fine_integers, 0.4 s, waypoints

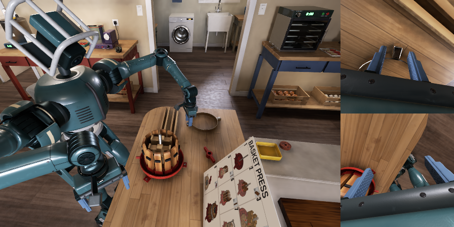R 385 -272 1004, 1 1 -100, -57 -82 -1, 106. L 452 347 822, -1 0 -100, -57 82 0, 44. Base. Camera 665 -440 1504, -31 73 -61, 93 38 -2
38521,-27212,100357,-29900,9284,-135,10556,45183,34731,82214,9338,-29946,-57,4383,0,0,0

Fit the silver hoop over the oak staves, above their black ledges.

38518,-27299,100270,-29871,9403,-68,10556,45183,34731,80614,9349,-29942,-48,4383,-57,-5,0
